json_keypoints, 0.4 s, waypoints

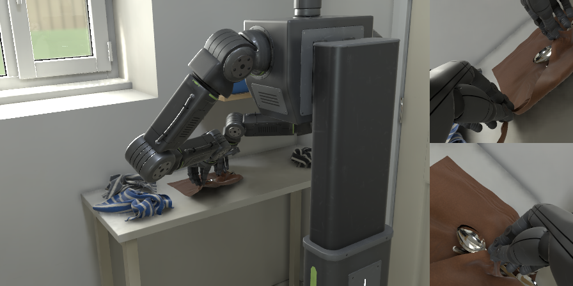R 520 -30 848, -11 5 -99, 99 0 -11, 0, tips 13 40 104, 19 44 106, 3 40 106, -11 38 102, -23 40 92. L 427 92 870, 14 -5 -99, -99 -1 -14, 0, tips 12 -37 105, 18 -45 106, 2 -41 107, -10 -38 102, -23 -40 92. Base. Camera -798 792 1420, 82 -50 -29, -53 -85 -3
{"right": {"points": [533.9, -36.2, 966.6, 510.3, -30.4, 848.7, 530.2, -30.3, 846.4], "thumb": [12.8, 40.0, 104.4], "index": [18.6, 44.1, 106.1], "middle": [3.1, 40.4, 106.2], "ring": [-10.9, 38.3, 102.4], "little": [-22.5, 39.7, 92.2]}, "left": {"points": [410.4, 98.3, 988.7, 417.2, 92.1, 868.6, 437.0, 92.3, 871.4], "thumb": [12.0, -37.1, 105.1], "index": [17.9, -45.1, 106.4], "middle": [2.3, -40.8, 106.8], "ring": [-10.2, -38.5, 102.3], "little": [-23.5, -39.8, 91.6]}, "base": [0.0, 0.0, 0.000]}

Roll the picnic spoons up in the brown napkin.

{"right": {"points": [505.6, -48.2, 979.2, 494.1, -43.1, 859.4, 514.1, -43.1, 859.1], "thumb": [18.5, 77.2, 81.1], "index": [14.8, 19.5, 93.2], "middle": [4.6, 28.3, 99.2], "ring": [-10.9, 38.2, 102.4], "little": [-23.0, 40.4, 92.1]}, "left": {"points": [409.0, 98.7, 985.7, 415.6, 92.7, 865.6, 435.7, 92.8, 868.5], "thumb": [18.2, -76.6, 81.6], "index": [15.5, -20.5, 94.2], "middle": [4.3, -27.9, 99.0], "ring": [-10.2, -38.9, 102.3], "little": [-23.3, -39.7, 91.5]}}
